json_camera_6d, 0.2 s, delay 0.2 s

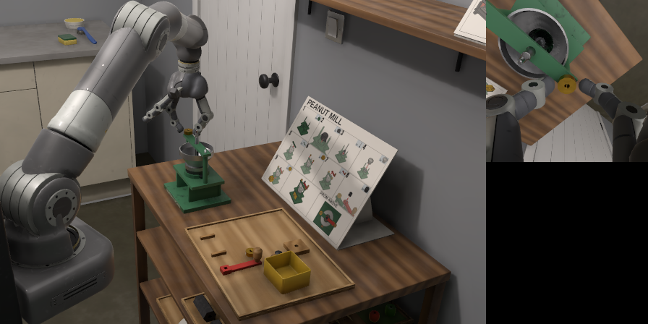R -162 -103 1658, -5 89 46, -92 -22 33, 32, tips 0 -29 176, 30 124 157, 0 27 178, -30 125 157. Camera 855, 4 -89 -45
{"arm": {"position": [-0.162, -0.103, 1.658], "rotation": [-0.392, 0.402, -0.828, -0.918, -0.224, 0.326], "gripper": 0.032, "thumb": [0.000, -0.029, 0.176], "index": [0.030, 0.124, 0.157], "middle": [0.000, 0.027, 0.178], "ring": [-0.030, 0.125, 0.157]}}

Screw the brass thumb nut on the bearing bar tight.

{"arm": {"position": [-0.161, -0.102, 1.658], "rotation": [0.376, 0.429, -0.821, -0.925, 0.121, -0.360], "gripper": 0.023, "thumb": [0.000, -0.025, 0.176], "index": [0.030, 0.125, 0.157], "middle": [0.000, 0.022, 0.178], "ring": [-0.030, 0.125, 0.157]}}
